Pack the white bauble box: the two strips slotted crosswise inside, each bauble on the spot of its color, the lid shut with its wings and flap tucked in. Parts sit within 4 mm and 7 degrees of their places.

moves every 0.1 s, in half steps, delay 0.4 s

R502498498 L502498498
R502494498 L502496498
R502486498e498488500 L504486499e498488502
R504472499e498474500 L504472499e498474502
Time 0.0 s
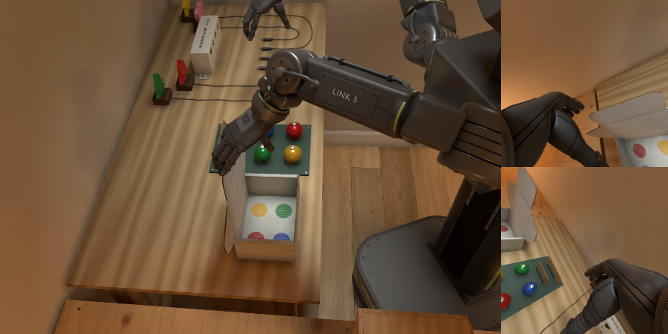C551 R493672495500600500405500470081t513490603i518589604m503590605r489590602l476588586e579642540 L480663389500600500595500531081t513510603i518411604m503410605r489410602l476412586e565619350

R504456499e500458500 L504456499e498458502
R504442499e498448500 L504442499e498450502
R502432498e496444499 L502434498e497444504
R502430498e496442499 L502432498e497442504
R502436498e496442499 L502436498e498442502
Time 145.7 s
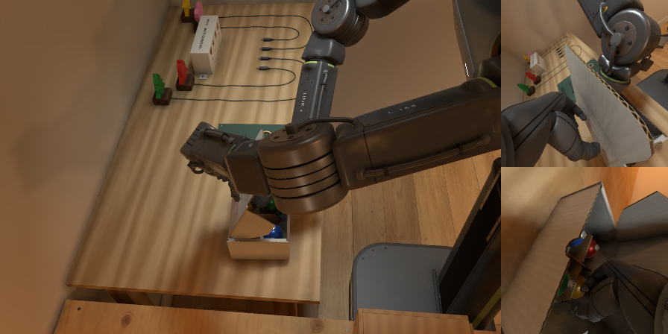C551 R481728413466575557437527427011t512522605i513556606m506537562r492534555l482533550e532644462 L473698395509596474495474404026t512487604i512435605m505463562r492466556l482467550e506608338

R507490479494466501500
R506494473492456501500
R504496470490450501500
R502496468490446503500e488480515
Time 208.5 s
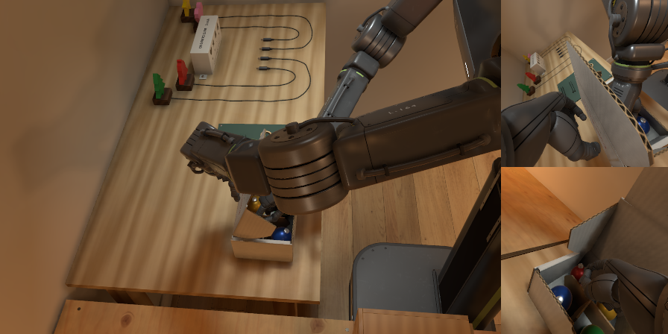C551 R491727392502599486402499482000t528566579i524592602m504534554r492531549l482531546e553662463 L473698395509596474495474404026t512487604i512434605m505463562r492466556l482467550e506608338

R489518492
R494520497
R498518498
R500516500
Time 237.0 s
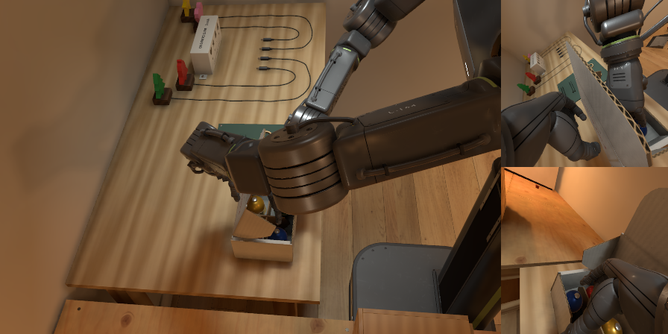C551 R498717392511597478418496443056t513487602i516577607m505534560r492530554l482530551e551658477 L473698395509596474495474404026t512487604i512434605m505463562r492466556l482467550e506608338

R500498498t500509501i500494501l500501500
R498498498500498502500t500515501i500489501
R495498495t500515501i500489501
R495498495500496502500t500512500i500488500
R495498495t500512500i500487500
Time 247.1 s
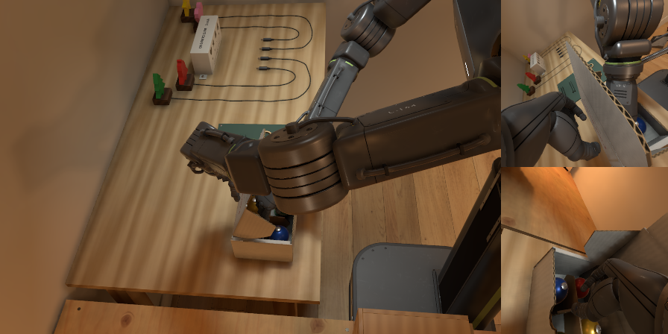C551 R489724396484598509425494434012t512522605i512556606m506537562r491533556l482533550e550659470 L473698395509596474495474404026t512487604i512434605m505463562r492466556l482467550e506608338

R494500517536498533500e501504478
R494500517536498533500e501504478
R494502517534498533500
R491504519530498530500
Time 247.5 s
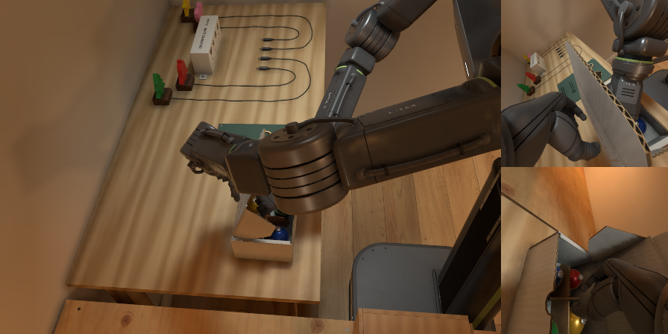C551 R487724400467590528427494432012t512522605i512556606m506537562r491533556l482533550e551660467 L473698395509596474495474404026t512487604i512434605m505463562r492466556l482467550e506608338

R489506521525498526500
R485508520520498519500
R485510522514500514500
R485512522511500512500
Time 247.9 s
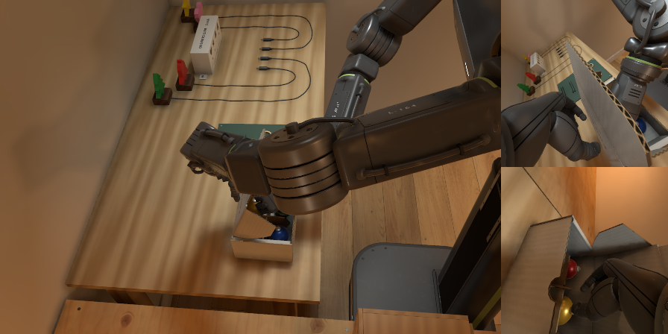C551 R485724403452576544429495430012t512522605i512556606m506537562r491533556l482533550e552661464 L473698395509596474495474404026t512487604i512434605m505463562r492466556l482467550e506608338

R485512520511500512500
R485510518509500511500
R488508516509498509500
R492506511
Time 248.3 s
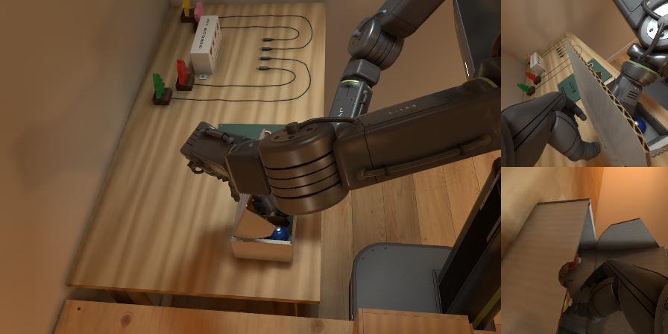C551 R483725407445567550429495429012t512522605i512556606m506537562r491533556l482533550e552662462 L473698395509596474495474404026t512487604i512434605m505463562r492466556l482467550e506608338

hold
hold
R502498502
hold
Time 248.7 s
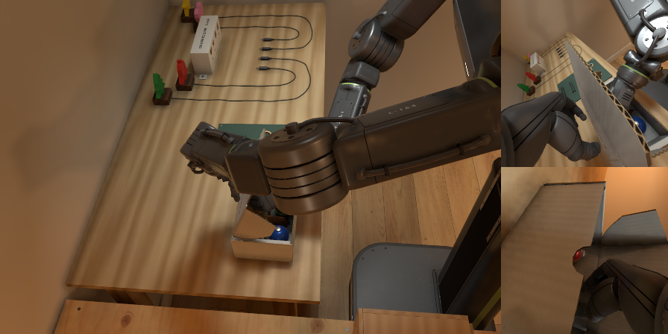C551 R480727409441561553430495429012t512522605i512556606m506537562r491533556l482533550e552662461 L473698395509596474495474404026t512487604i512434605m505463562r492466556l482467550e506608338

hold
R502502502500502502500
R500506502
R500510502
R500510502
R500510502
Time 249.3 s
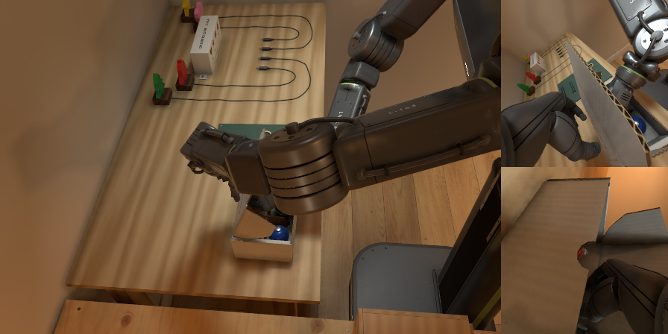C551 R480727410441561553430495428012t512522605i512556606m506537562r491533556l482533550e552662461 L473698395509596474495474404026t512487604i512434605m505463562r492466556l482467550e506608338

R500508502
R502506502
hold
R502500500
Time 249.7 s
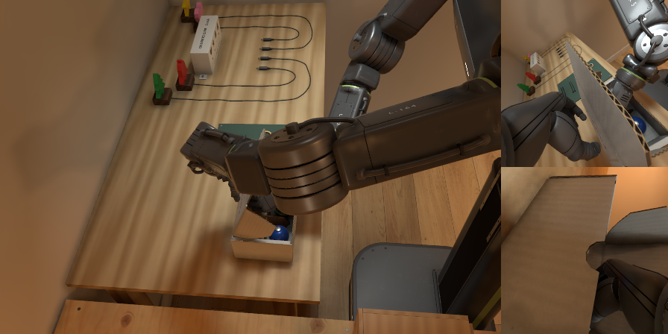C551 R479729410441561553430494429012t512522605i512556606m506537562r491533556l482533550e552662459 L473698395509596474495474404026t512487604i512434605m505463562r492466556l482467550e506608338

hold
hold
hold
Rt501507500i501493500
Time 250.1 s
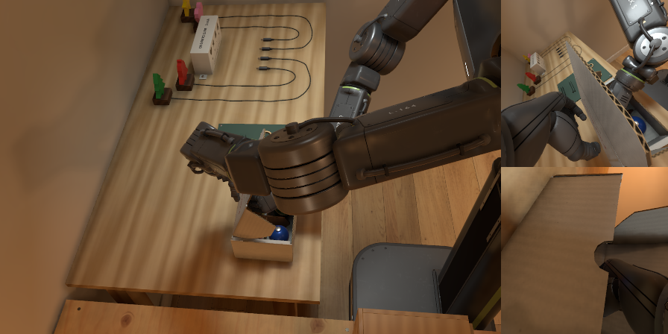C551 R479730410441561553430494429012t512522605i512556606m506537562r491533556l482533550e552662458 L473698395509596474495474404026t512487604i512434605m505463562r492466556l482467550e506608338

hold
Rt500507500i501493500
Rt500506500i501493500
Rt500507499i500498499
Rt501505498i501495498
Rt501508497i501491497m500500498r500500498l501501498
Rt501506497m500500497
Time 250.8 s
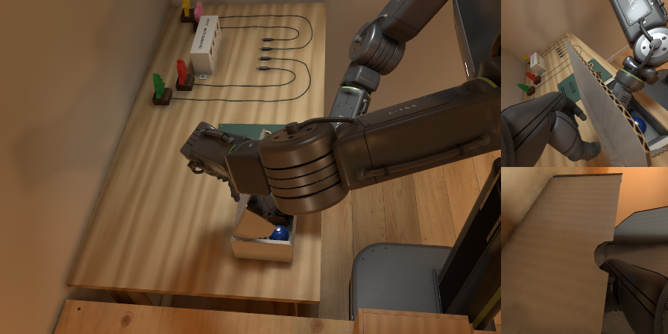C551 R479730410441561553430494429003t513528605i513551606m506537562r491533556l482533550e552662458 L473698395509596474495474404026t512487604i512434605m505463562r492466556l482467550e506608338

Rt500507498r500500497
Rm500500497l500500498
hold
Rt501508498m500500497r500500498l500500498
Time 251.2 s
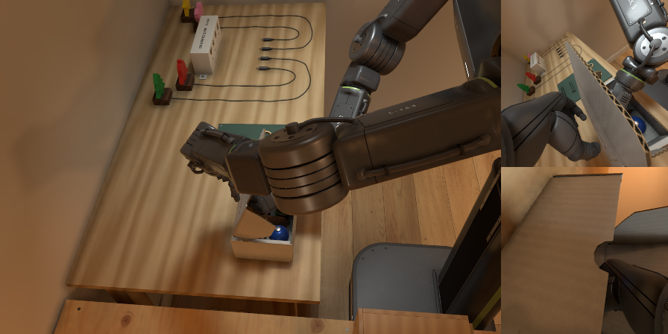C551 R479730410441561553430494429001t513530605i513549606m506537561r491533555l482533549e552662458 L473698395509596474495474404026t512487604i512434605m505463562r492466556l482467550e506608338

hold
hold
hold
Rr500501499l500501499
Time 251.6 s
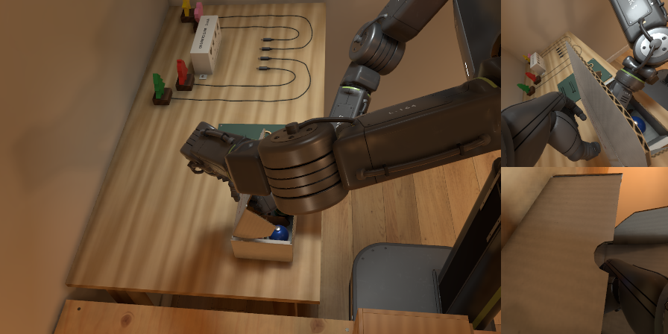C551 R479730410441561553430494429001t512529605i513548606m506537558r492533552l482533547e552662458 L473698395509596474495474404026t512487604i512434605m505463562r492466556l482467550e506608338

hold
hold
hold
hold
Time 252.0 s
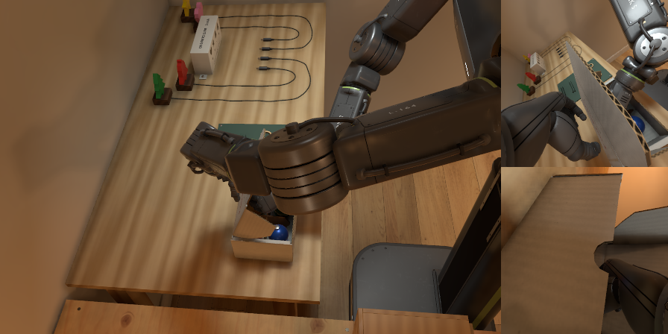C551 R479730410441561553430494429001t512529605i513548606m506537556r492533551l482534546e552662458 L473698395509596474495474404026t512487604i512434605m505463562r492466556l482467550e506608338

hold
hold
hold
hold
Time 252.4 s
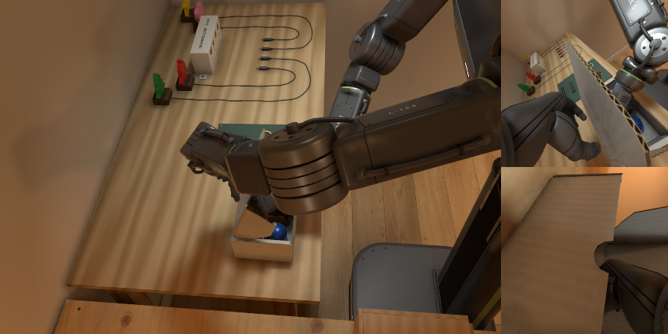C551 R479730410441561553430494429001t512529605i513548606m506537556r492534550l482534545e552662458 L473698395509596474495474404026t512487604i512434605m505463562r492466556l482467550e506608338

hold
hold
hold
hold
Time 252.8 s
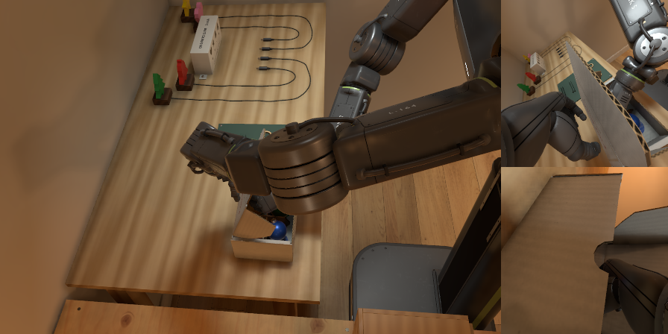C551 R479730410441561553430494429001t512529605i513548606m506537556r492534550l482534545e552662458 L473698395509596474495474404026t512487604i512434605m505463562r492466556l482467550e506608338

hold
hold
hold
hold
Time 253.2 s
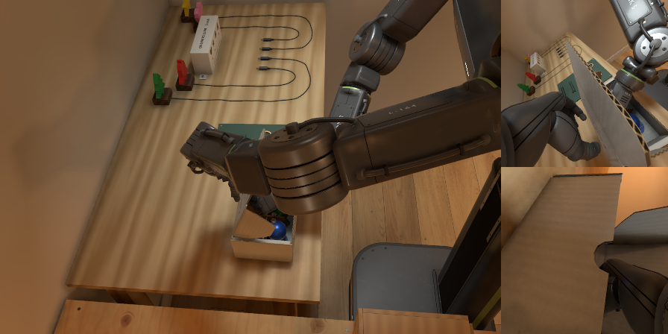C551 R479730410441561553430494429001t512529605i513548606m506537556r492534550l482534545e552662458 L473698395509596474495474404026t512487604i512434605m505463562r492466556l482467550e506608338

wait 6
R502496500
R502494500
hold
hold
hold
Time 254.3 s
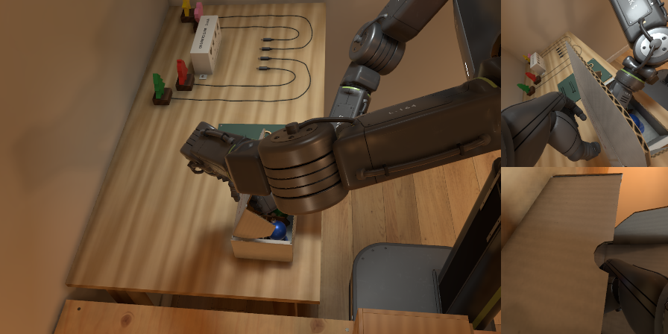C551 R479730410441561553430494429001t512529605i513548606m506537556r492534550l482534545e552662458 L473698395509596474495474404026t512487604i512434605m505463562r492466556l482467550e506608338

hold
R504496503498500500500
R504496503496500497500
R503498504497500496500
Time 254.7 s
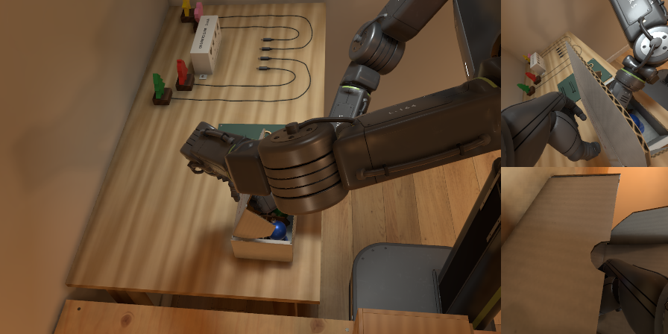C551 R479729410441561553430494429001t512529605i513548606m506537556r492534550l482534545e552662459 L473698395509596474495474404026t512487604i512434605m505463562r492466556l482467550e506608338

R503498504497500494500
R503498504495500493500
R503498504495500493500
R503498506495500493500
R503498504495500493500
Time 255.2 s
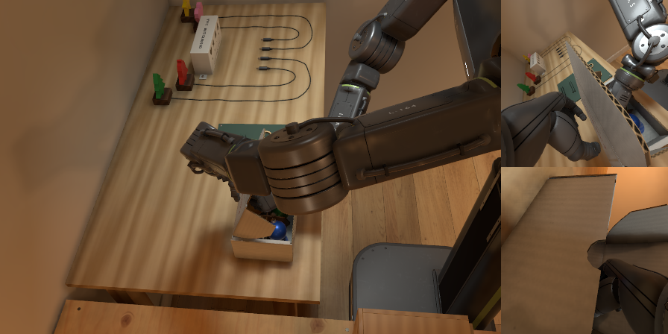C551 R480729410442563552430494429001t513529605i513548606m506537556r492534550l482534545e552662460 L473698395509596474495474404026t512487604i512434605m505463562r492466556l482467550e506608338

R503498504
hold
R504500503498500498500
hold
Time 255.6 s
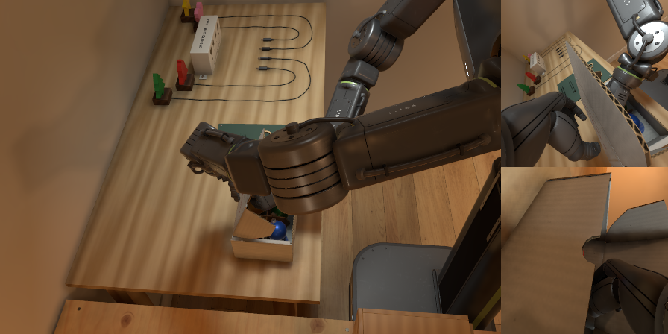C551 R480729411445566550430495429001t513529605i513548606m506537556r492534550l482534545e552661462 L473698395509596474495474404026t512487604i512434605m505463562r492466556l482467550e506608338

R502502500
hold
R502500500
hold
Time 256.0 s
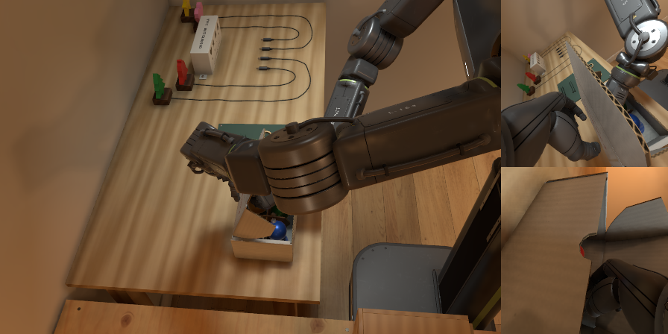C551 R480729411446568550429495429001t513529605i513548606m506537556r492534550l482534545e552661463 L473698395509596474495474404026t512487604i512434605m505463562r492466556l482467550e506608338

hold
Rt501504499i501496499
Rt500499500i500499500
Ri500501500
Rt500498500i500502500
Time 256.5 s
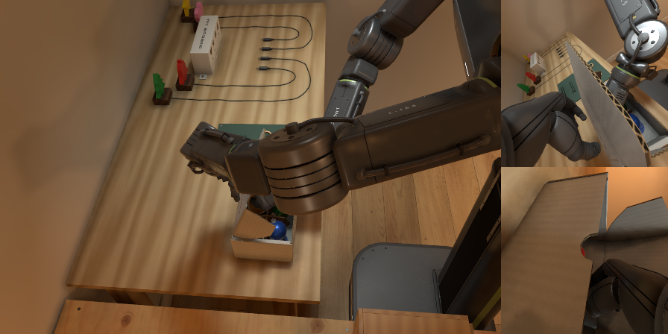C551 R480730411446568550429496429001t513529605i513548606m506537556r492534550l482534545e552661463 L473698395509596474495474404026t512487604i512434605m505463562r492466556l482467550e506608338

Rt500498500i500502500
Rt500498500i499503500
Rt500494499i499507499m500500502r500500502l500500501
hold
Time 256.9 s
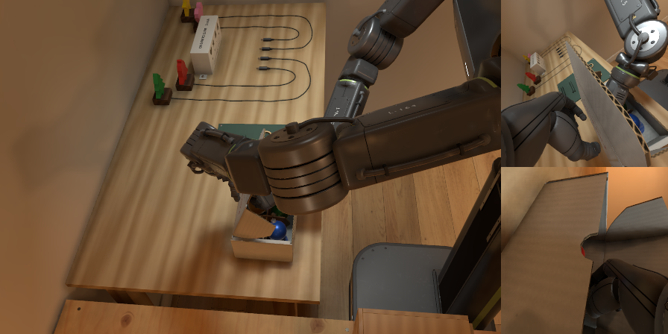C551 R480730411446568550429496429003t512527605i513550606m506537556r492534550l482534545e552661463 L473698395509596474495474404026t512487604i512434605m505463562r492466556l482467550e506608338

Rt500497500l501498503
Rt500499500i500502500m500500502r500500502
Rl500499503
Rr500500502l500500502
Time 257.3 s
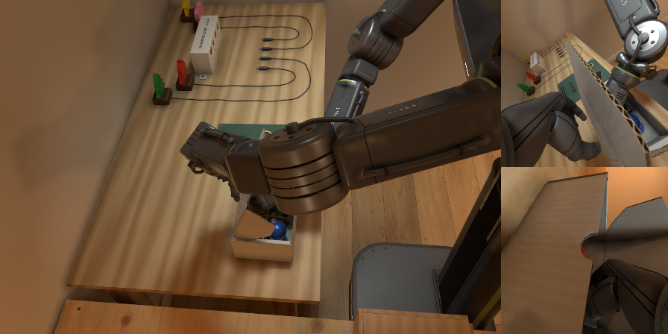C551 R480730411446568550429496429011t512523604i513555605m506537558r492534551l482534545e552661463 L473698395509596474495474404026t512487604i512434605m505463562r492466556l482467550e506608338

Ri500499500m499500502r500500502
Rl500500501
hold
Rm500500502
hold
R504494501
R506488499
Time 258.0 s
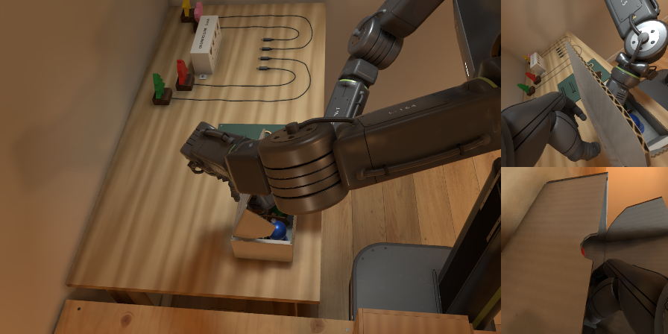C551 R480730411446568550429496429012t512522604i513557605m505537561r492534555l482533550e552661463 L473698395509596474495474404026t512487604i512434605m505463562r492466556l482467550e506608338

R506482497
R509478495
R516474488498496498500e494492517
R525468481495490495500
R532464474491486491500
R534464470489484488500
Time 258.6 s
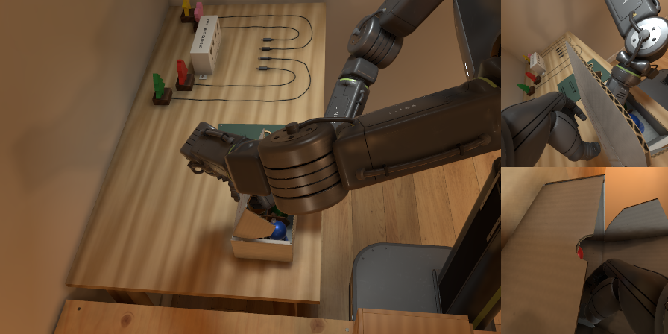C551 R481728411446568550430496429012t512522604i513557605m505537562r492534555l482533550e552661464 L473698395509596474495474404026t512487604i512434605m505463562r492466556l482467550e506608338

R534462470488480484500
R532462470487478480500
R528462473485474474500
R526464475482472469500
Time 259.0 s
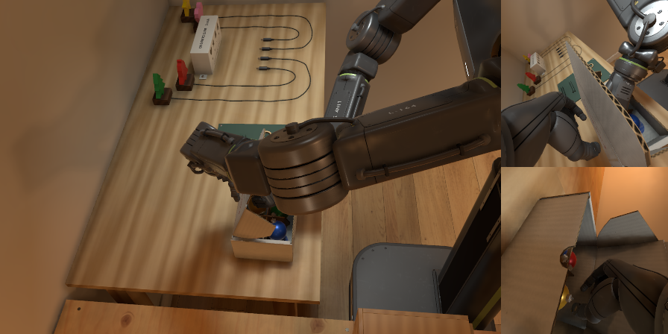C551 R484723407446571545433496426012t512522604i513557605m505537562r492534555l482533550e551660468 L473698395509596474495474404026t512487604i512434605m505463562r492466556l482467550e506608338

R519468482481470465500
R516474486479470465500
R511480491477470465500
R511486495477472465500
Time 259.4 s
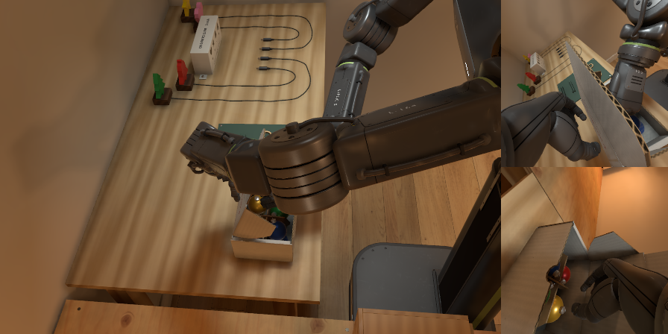C551 R489718402450580533442497418012t512522604i513557605m505537562r492534555l482533550e549657474 L473698395509596474495474404026t512487604i512434605m505463562r492466556l482467550e506608338

R508488497475472464500
R506490499477474465500e441428518
R504490499478476469500
R500492500483482476500
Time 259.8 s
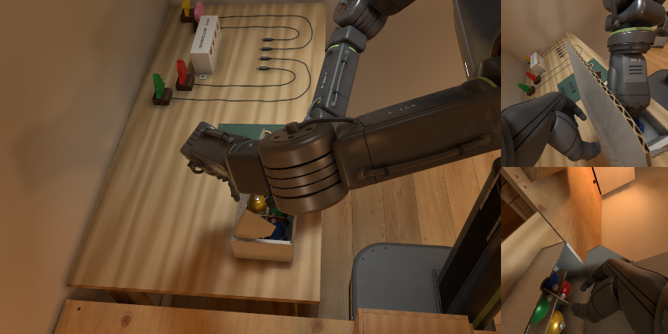C551 R492714399464592513458496409012t512522604i513557605m505537562r492534555l482533550e543650480 L473698395509596474495474404026t512487604i512434605m505463562r492466556l482467550e506608338

R500494502488490484500
R500496502
hold
hold
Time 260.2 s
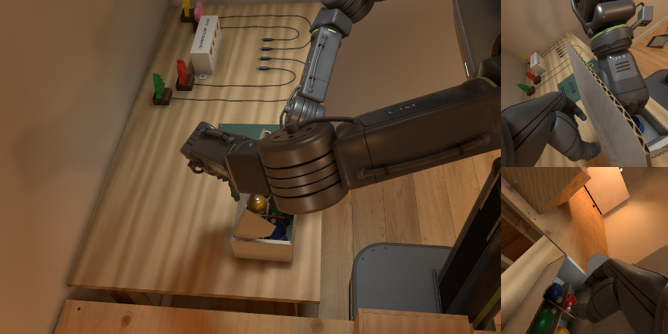C551 R493713398478598499468492405012t512522604i513557605m505537562r492534555l482533550e535640483 L473698395509596473495474404026t512487604i512434605m505463562r492466556l482467550e506608338

hold
hold
R502506502506502501500
R501512506514504500500
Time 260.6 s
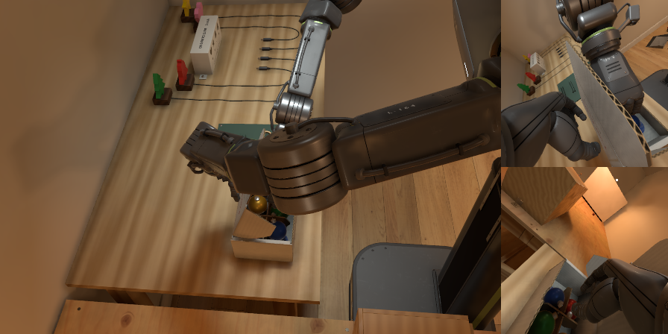C551 R493713398483598495471490405012t512522604i513557605m505537562r492534555l482533550e533637483 L473698395509596474495474404026t512487604i512434605m505463562r492466556l482467550e506608338

R501520510524508501500
R498528514532512502500
R496532518538516501500
R496536518540516501500
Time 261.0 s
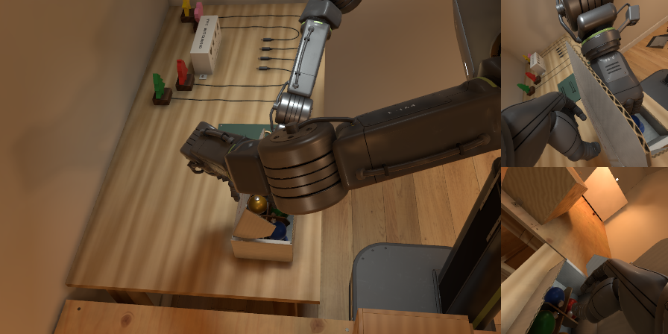C551 R493714399483599497470492405012t512522604i513557605m505537562r492534555l482533550e533638482 L473698395509596473495474404026t512487604i512434605m505463562r492466556l482467550e506608338

R496536518540516501500
R498534518538514503500
R496532516532512502500
R496532514524510501500
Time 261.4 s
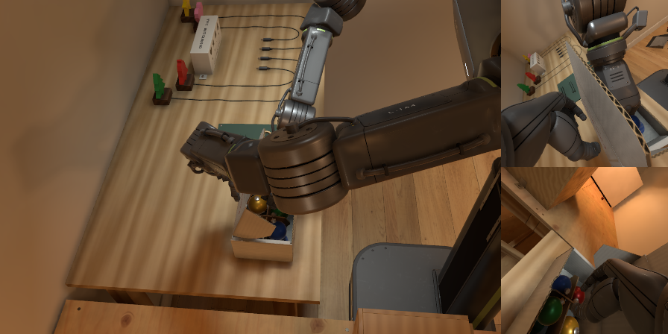C551 R492719402483597517463510408012t512522604i513557605m505537562r492534555l482533550e533640478 L473698395509596473495474404026t512487604i512434605m505463562r492466556l482467550e506608338

R497530508514506502500
R499528506
hold
hold
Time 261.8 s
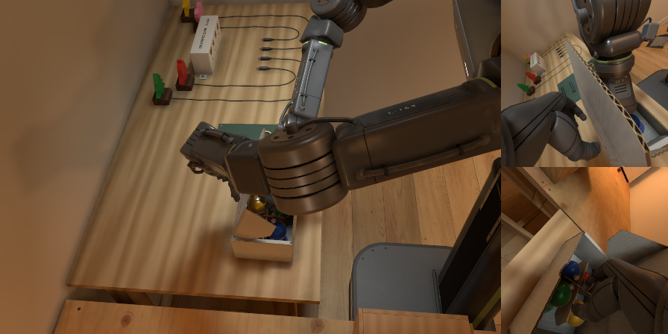C551 R491724405485592536457526414012t512522604i513557605m505537562r492534555l482533550e532642471 L473698395509596474495474404026t512487604i512434605m505463562r492466556l482467550e506608338

R502502500500500500500
hold
hold
hold
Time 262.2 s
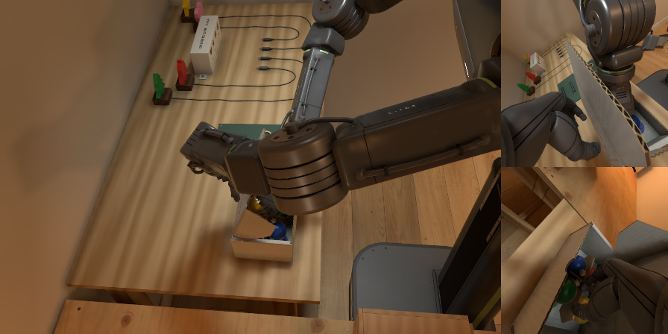C551 R491728406485591539456529415012t512522604i513557605m505537562r492534555l482533550e533644468 L473698395509596474495474404026t512487604i512434605m505463562r492466556l482467550e506608338

R502502502
R502504502
R502506502
hold
R504502501
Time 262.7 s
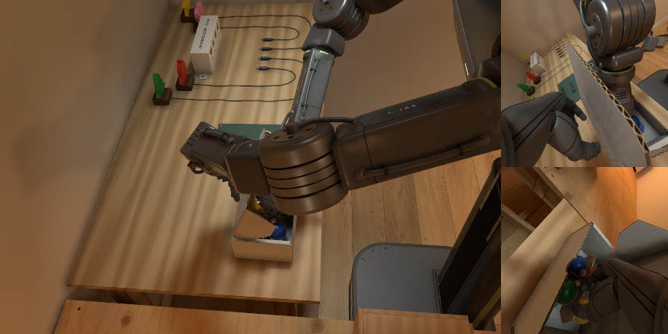C551 R491728406485591539456529415012t512522604i513557605m505537562r492534555l482533550e533644468 L473698395509596474495474404026t512487604i512434605m505463562r492466556l482467550e506608338

R506500501
R508500501
R510498501
R510498501
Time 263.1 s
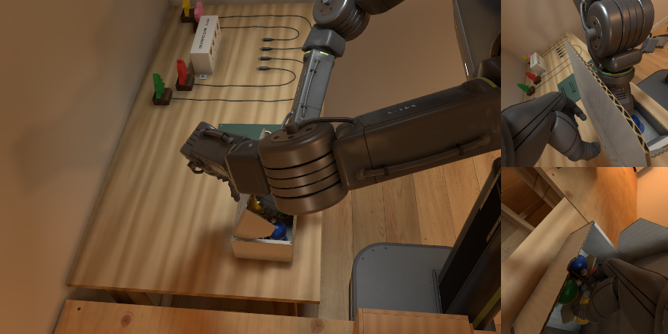C551 R491729406485591539456529415012t512522604i513557605m505537562r492534555l482533550e534644468 L473698395509596474495474404026t512487604i512434605m505463562r492466556l482467550e506608338

R510498501
R508498501
R508498503
R508496503
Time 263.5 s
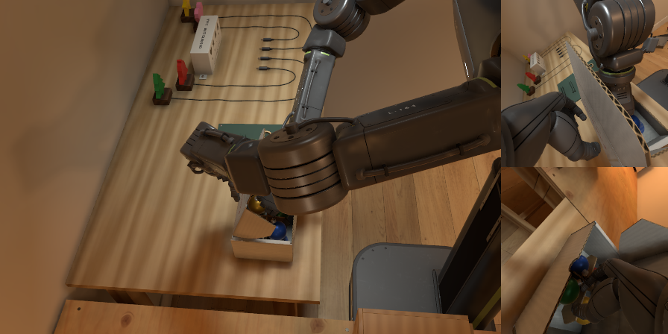C551 R492729406485591539455529415012t512522604i513557605m505537562r492534555l482533550e534645468 L473698395509596474495474404026t512487604i512434605m505463562r492466556l482467550e506608338

R507496505
R507496507
hold
R507498507
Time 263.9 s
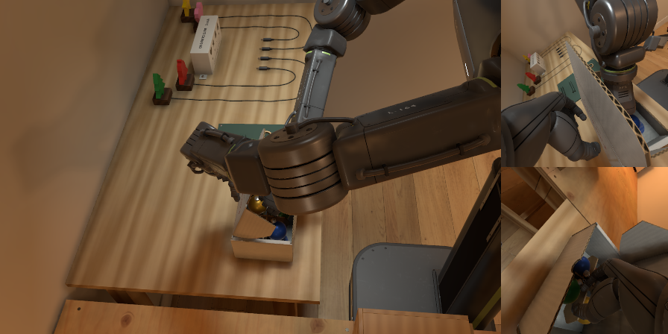C551 R493729406485591539455529415012t512522604i513557605m505537562r492534555l482533550e534645469 L473698395509596474495474404026t512487604i512434605m505463562r492466556l482467550e506608338

R507498507
R507496507
R507496507
hold
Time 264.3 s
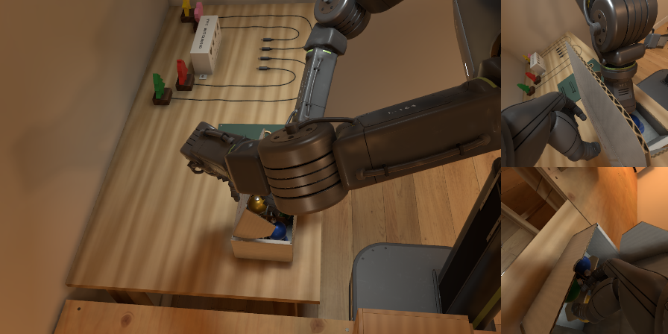C551 R493729407485591539456529415012t512522604i513557605m505537562r492534555l482533550e534645470 L473698395509596474495474404026t512487604i512434605m505463562r492466556l482467550e506608338

R507498507
hold
R507498507
R507498507
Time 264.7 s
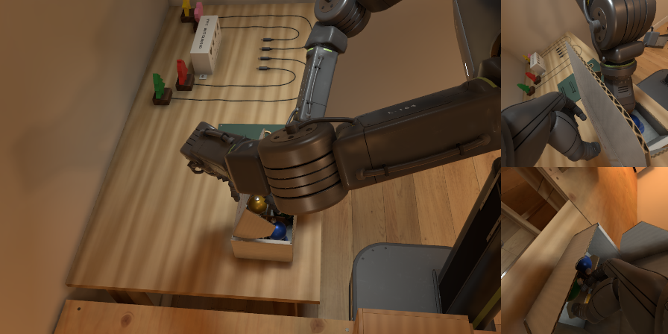C551 R494728408485591539456529415012t512522604i513557605m505537562r492534555l482533550e535645471 L473698395509596474495474404026t512487604i512434605m505463562r492466556l482467550e506608338

R507498507
R507498507
R505498507
R505498507
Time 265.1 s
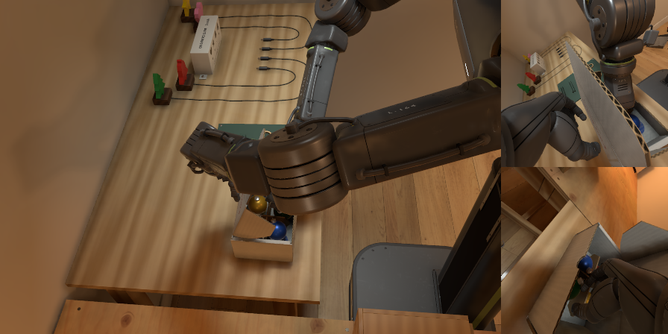C551 R495728409485591539455529415012t512522604i513557605m505537562r492534555l482533550e535645473 L473698395509596474495474404026t512487604i512434605m505463562r492466556l482467550e506608338

R505498507
R505496505
R506494503
R504492501
